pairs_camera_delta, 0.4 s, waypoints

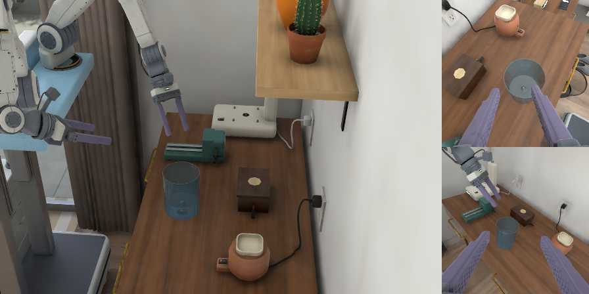R -318 -34 1433, 70 12 71, 62 40 -68, 80. L -136 -54 1717, 30 96 2, -86 28 -42, 49. Camera 1957, 2 -82 -57

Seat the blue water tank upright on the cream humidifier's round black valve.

R: rotation rx=+0.1 ry=+0.0 rz=-0.2 | L: position x=-38 y=+107 z=-45 rotation rx=+1.6 ry=+7.5 rz=+6.4 grip=-4
